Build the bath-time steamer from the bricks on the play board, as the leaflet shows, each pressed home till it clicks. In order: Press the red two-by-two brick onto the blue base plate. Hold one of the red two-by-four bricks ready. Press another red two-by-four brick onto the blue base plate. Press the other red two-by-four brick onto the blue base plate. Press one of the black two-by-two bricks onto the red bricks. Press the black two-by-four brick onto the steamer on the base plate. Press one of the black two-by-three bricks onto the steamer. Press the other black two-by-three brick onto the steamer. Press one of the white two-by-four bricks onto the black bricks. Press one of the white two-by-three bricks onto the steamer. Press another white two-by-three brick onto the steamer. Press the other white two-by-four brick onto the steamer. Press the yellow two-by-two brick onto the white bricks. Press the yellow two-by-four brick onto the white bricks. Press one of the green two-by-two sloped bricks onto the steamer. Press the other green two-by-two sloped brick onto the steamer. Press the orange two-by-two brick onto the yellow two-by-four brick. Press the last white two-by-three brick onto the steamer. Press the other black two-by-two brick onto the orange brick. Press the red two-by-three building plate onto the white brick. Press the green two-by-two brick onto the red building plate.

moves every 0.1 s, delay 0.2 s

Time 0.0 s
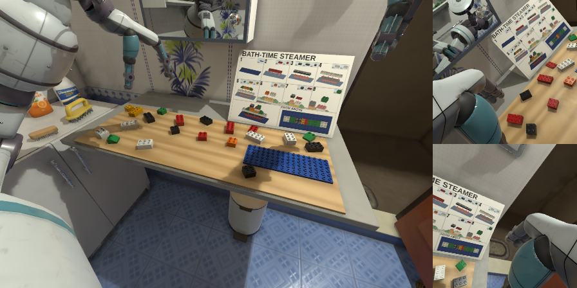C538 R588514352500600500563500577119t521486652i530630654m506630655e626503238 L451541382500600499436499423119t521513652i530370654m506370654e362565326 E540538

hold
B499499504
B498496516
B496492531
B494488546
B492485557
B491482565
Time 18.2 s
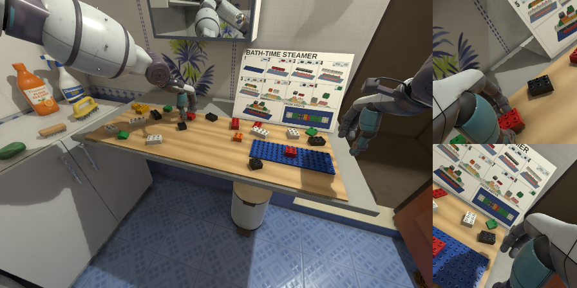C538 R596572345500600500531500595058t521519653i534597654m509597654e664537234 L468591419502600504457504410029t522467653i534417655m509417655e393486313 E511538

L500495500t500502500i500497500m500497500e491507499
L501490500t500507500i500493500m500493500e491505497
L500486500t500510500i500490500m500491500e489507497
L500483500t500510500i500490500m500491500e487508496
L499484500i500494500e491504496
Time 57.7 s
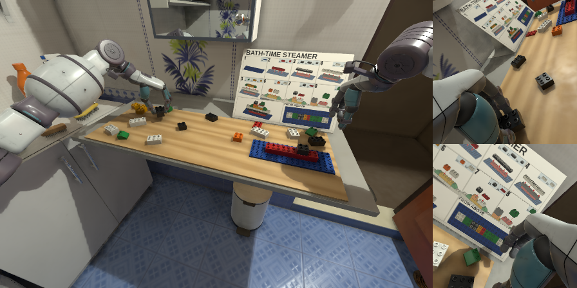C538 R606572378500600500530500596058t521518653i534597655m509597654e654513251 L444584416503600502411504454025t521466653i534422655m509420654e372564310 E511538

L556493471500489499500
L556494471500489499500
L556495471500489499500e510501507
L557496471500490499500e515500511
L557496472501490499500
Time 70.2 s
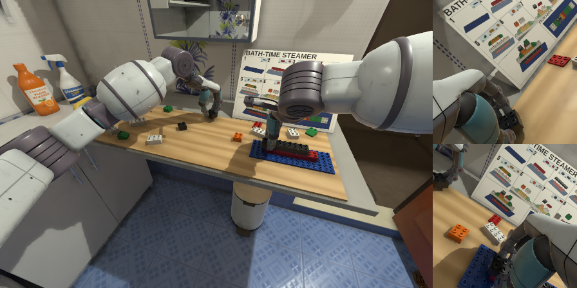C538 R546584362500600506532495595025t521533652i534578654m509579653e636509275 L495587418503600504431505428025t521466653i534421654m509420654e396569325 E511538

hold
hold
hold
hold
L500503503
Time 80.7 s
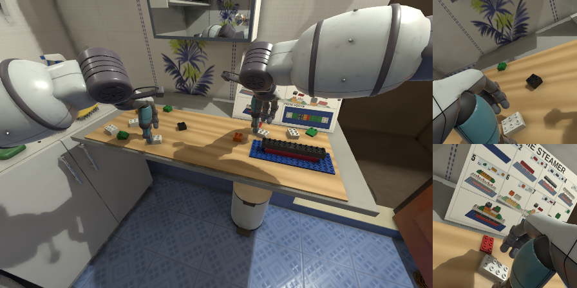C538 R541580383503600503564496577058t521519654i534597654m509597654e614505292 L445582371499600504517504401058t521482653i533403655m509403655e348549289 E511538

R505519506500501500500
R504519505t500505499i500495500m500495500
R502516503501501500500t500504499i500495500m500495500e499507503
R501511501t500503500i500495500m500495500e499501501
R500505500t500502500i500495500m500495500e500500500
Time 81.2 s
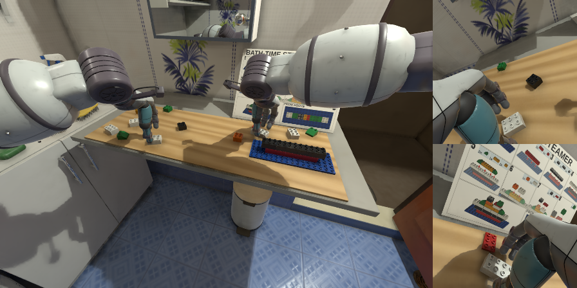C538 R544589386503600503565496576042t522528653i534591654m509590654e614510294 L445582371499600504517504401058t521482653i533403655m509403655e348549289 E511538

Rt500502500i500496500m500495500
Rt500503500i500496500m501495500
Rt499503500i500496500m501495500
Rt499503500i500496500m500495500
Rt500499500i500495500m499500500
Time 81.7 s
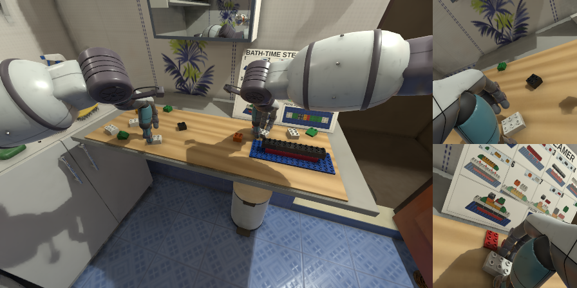C538 R544590386503600504565495576031t522531653i534584654m509582654e614510294 L445582371499600504517504401058t521482653i533403655m509403655e349549289 E511538

Ri500495500m500501500
R500498500t500501500i500501500m500499500
R500487500t501516497i499496499m500492498
R500475499t503529492i498489496m499486495
R500467494500497500500t504536487i498483494m499483492e506483490
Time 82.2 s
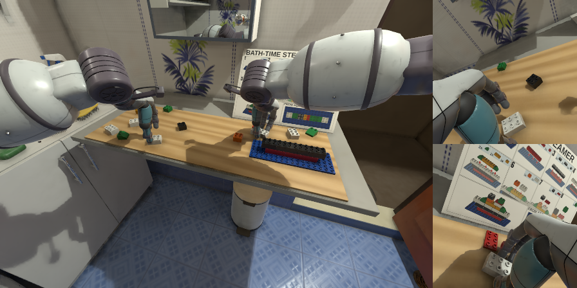C538 R544588386503600504565495576028t522532653i534581655m509581655e614509294 L445582371499600504517504401058t521482653i533403655m509403655e348549289 E511538

R500466486499494500500e512482485
R500471474499488500500i498482495m499482493e521484478
R500481462499483500500i497482494e530488471
R501489457500480500500t503534488e535496468
R500493459500481501500e533500469
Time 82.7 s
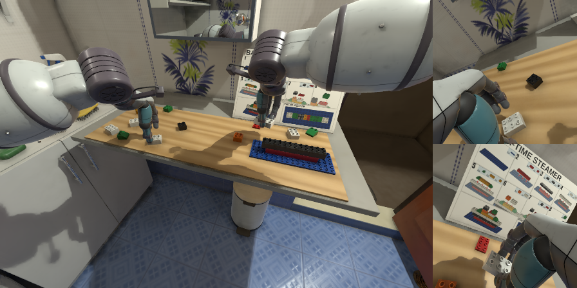C538 R544573375503600504552495586025t522535653i534580655m509580654e623501284 L445582371499600504517504401058t521482653i533403655m509403655e349549289 E511538

R500498469499486501500e524502477
R500500481499491501500e515502485
R499501492
R499501498499498500500
R500501500
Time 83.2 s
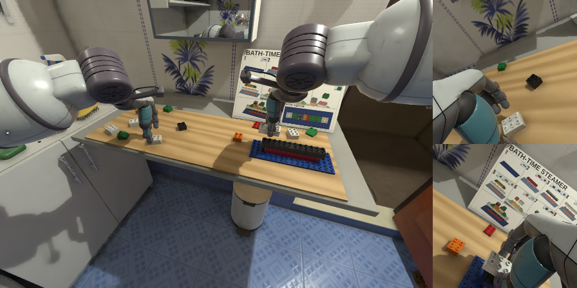C538 R544571361501600505531495595025t522534653i533580654m509580654e633501274 L445582371499600504517504401058t521482653i533403655m509403655e348549289 E511538

hold
hold
hold
R501505500 L499506505t500496500i501504500m500504500
R501510499500498500500 L498513510500501500500t500494500i501505500m500505500
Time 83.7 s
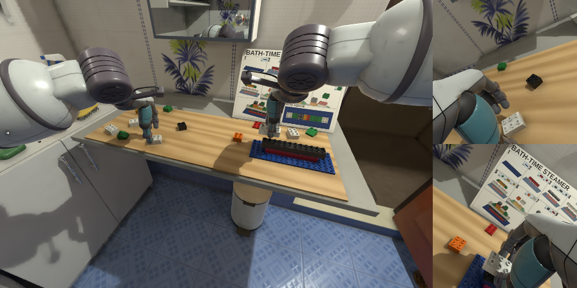C538 R544571361501600504530495595025t522534653i533580654m509580654e634501274 L445582371499600504517504401058t521482653i533403655m509403655e348549289 E511538

R501513500 L498519510i500505500m500505500
R501513500t502534487 L499519507t500496500i500506500m500505500
R500511500 L499516504t500496500i500506500m500505500
R500508500 L500511501t500496500i500506500m500505500
R498504500 L500505500t500496500i500506500m500505500
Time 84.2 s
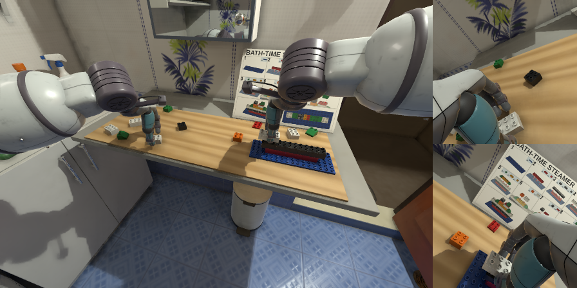C538 R544577361501600504529496596025t522534653i533580654m509580654e635505274 L444590375499600504516504401043t521475653i534412655m509411655e349552289 E511538

R497502501 Lt500495500i500506500m500505500
R500502501 Lt500495500i500506500m500505500
R503501500 Lt500495500i500506500m500505500
R502501501e501497498 Lt500499500i500503500m500505500
R499502502 Lt500499499m500501499
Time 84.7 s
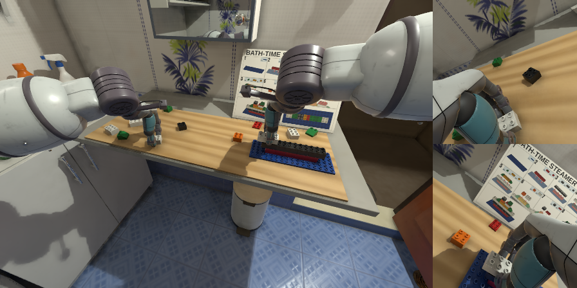C538 R544578361501600504529495596025t522534653i533580654m509580654e635506275 L444592375499600504516504401029t522469654i534420655m509418655e349552289 E511538

R499505501 L500501500t501485496i499508497m500506497
R500509500 Lt502471491i498513495m499511495
R501514500 L500497501t504463487i497518493m499516493
R501517500 L500493501
R500515500t504535488i498483495 L500490501i497518494
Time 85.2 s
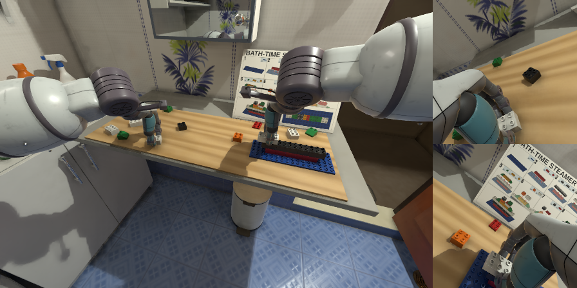C538 R544579362502600505529495596025t521534653i533580654m509579654e634506276 L444591375499600504516504401025t521467653i534422654m509420654e349552289 E511538

L500491501
L501495502e500495501
L501499502
hold
hold
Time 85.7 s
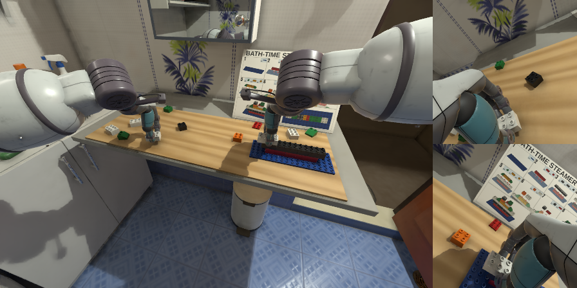C538 R544580362501600505529494596025t521534653i533580654m509579654e634506276 L444587375499600504516504401025t521466653i533421654m509420654e349551290 E511538

hold
hold
L500502503
L500502504
hold
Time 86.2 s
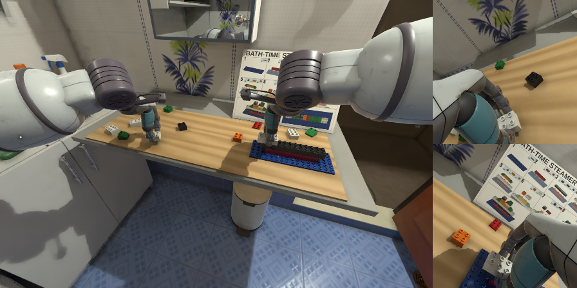C538 R544580362501600505529494596025t521534653i533580654m509579654e634506276 L444587375499600504516504401025t521466653i533421654m509420654e349551290 E511538

hold
hold
R500508500t502522494i499490497m500489496
R500502500t500504499i500498499m500498499
R500501500t500499500i500501500m499500500
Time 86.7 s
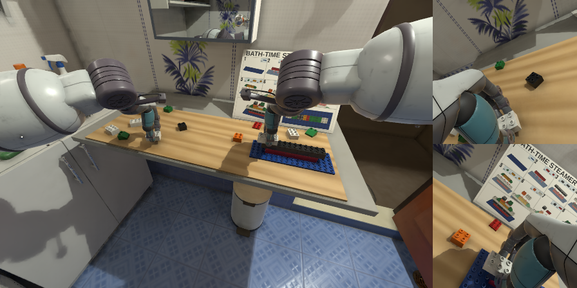C538 R544579362501600505529495596025t521534653i533580654m509580654e634506276 L444588375499600504516504401025t521466653i533421654m509420654e349551290 E511538

R500500500m499500500 L501500500500501500500
R500499500t500500499i500501500m500501500 L508497499
R500497500i500501500 L517495497500502500500
R500487500t500497500i500504500m501504500e500490496 L534492495500504500500
R502476501t500493501i500507500m500509500e499485494 L549491493500505500500
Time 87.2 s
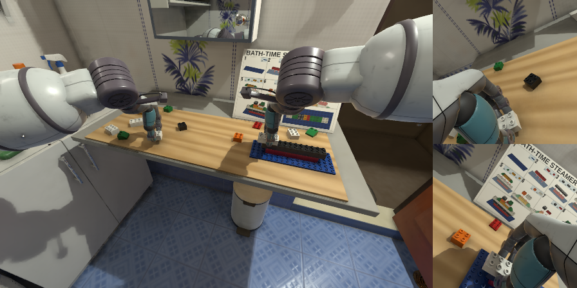C538 R544579361501600504529495596030t521531652i533582654m509582654e635506275 L448587375499600504514504401025t521466653i533421654m509420654e351551292 E511538

R507475502500501500500t500490501i500510500m500511500 L558489491500506500500
R515482504t500490500i500511500m500511500 L562488490500507499500e538501538
R530489508499503501500i501508500m500507500 L563488490500507499500e540498537
R542494511499504501500t500497500m500504500 L563486491500507500500e544498537
R551498513499505501500 L563486490500507500500e547498535
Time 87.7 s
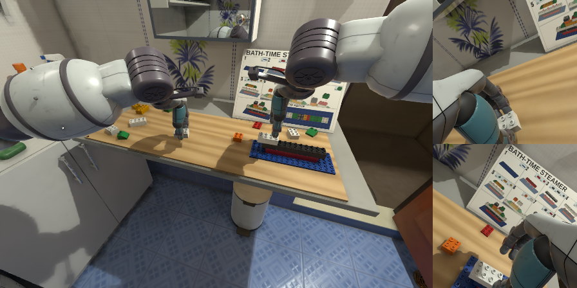C538 R553568364501600503532496595056t521519653i534596654m509596655e637502270 L481580370501600504501504400025t521466653i533421654m509420654e369552310 E511538

R554501514499505500500 L563487490500507499500e551497533
R554502515499505500500 L563488490500507499500e551496530
R554504514499505500500 L562489491500507499500e553496527
R554505514500505500500 L562490491500507499500e554495524
R554507514500505500500 L563492490500507499500e555495521
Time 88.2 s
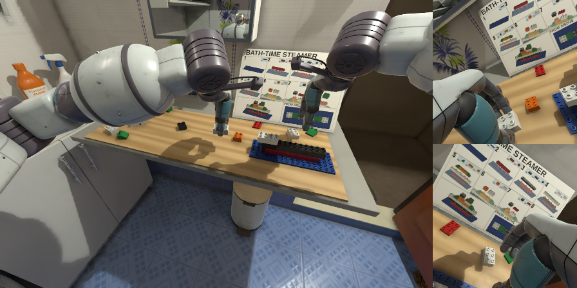C538 R579568371500600501540499592058t521519653i534597654m509597655e646506260 L512573365502600504490504401025t521466653i533421654m509420654e396550328 E511538

R551506514500505500500 L563494490500507499500e553496517
R546505512500504500500 L562497490501507499500e553497514
R534505509500503500500 L558500491501507499500e551499511
R521505505500502500500 L553503492501506499500e546501508
R509502503 L539505494500504499500e533502504
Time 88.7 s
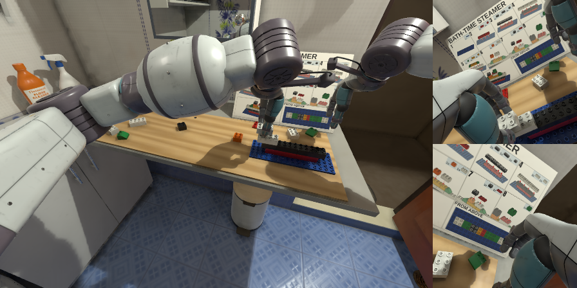C538 R604571378499600500547500588058t521519653i534597654m509597655e651511254 L545571360503600504477504403025t521466653i533421654m509420654e425548337 E511538

L524508496500503499500e519504501
L510506498
hold
hold
hold
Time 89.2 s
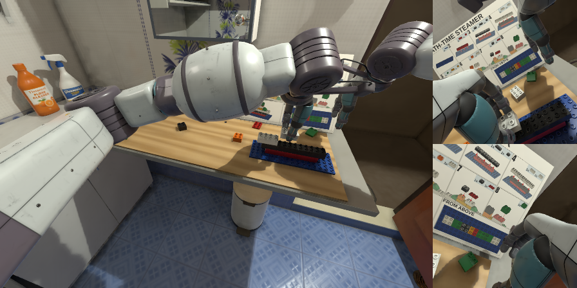C538 R606572378500600500547500588058t521519653i534597654m509597655e652512254 L558574358504600504473505404025t521466653i533421654m509420654e436549338 E511538

hold
hold
hold
L499499499
hold
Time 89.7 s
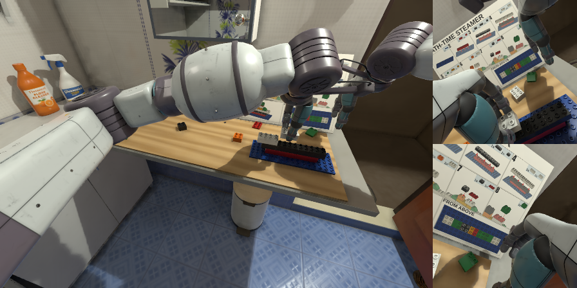C538 R606572378500600500547500588058t521519653i534597654m509597655e652512254 L557574358504600504473505404025t521466653i533421654m509420654e436549338 E511538

L500499499
hold
hold
L500505501
L500510501499500500500
